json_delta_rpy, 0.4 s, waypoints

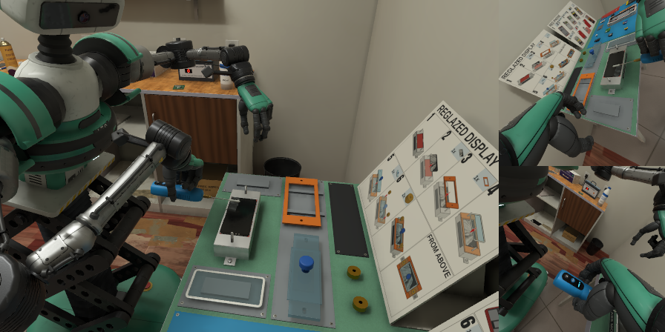R 331 -47 65, -14 0 -99, -2 100 0, 26, tips 14 27 123, 23 68 125, 6 69 125, -10 33 87, -21 39 94. L 482 184 122, 1 -1 -100, -70 71 -1, 42, tips 15 -18 124, 24 -75 125, 6 -76 125, -10 -40 66, -21 -39 60. Base. Camera 595 -656 513, -12 85 -51, 99 15 1

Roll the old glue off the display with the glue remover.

{"right": {"position": {"x": -7.2, "y": -19.3, "z": -14.0}, "rotation": {"roll": -0.1, "pitch": 0.8, "yaw": 0.5}, "grip": 0.12, "thumb": {"thumb_x": 4.0, "thumb_y": 26.0, "thumb_z": -9.0}, "index": {"index_x": -1.1, "index_y": -12.5, "index_z": -3.4}, "middle": {"middle_x": -0.6, "middle_y": -13.5, "middle_z": -5.2}, "ring": {"ring_x": -0.7, "ring_y": -0.5, "ring_z": -1.6}, "little": {"little_x": 1.4, "little_y": -0.2, "little_z": -1.0}}, "left": {"position": {"x": -0.8, "y": 0.3, "z": 0.2}, "rotation": {"roll": 0.3, "pitch": 0.2, "yaw": 0.4}, "grip": 0.45, "thumb": {"thumb_x": 0.0, "thumb_y": -0.1, "thumb_z": -0.3}, "index": {"index_x": 0.7, "index_y": -0.9, "index_z": 0.2}, "middle": {"middle_x": 0.0, "middle_y": -0.1, "middle_z": 0.0}, "ring": {"ring_x": 0.0, "ring_y": 0.1, "ring_z": -0.1}, "little": {"little_x": 0.8, "little_y": 0.7, "little_z": -0.4}}, "base": {"forward": -0.1, "left": 0.3, "turn_left": 0.0}}
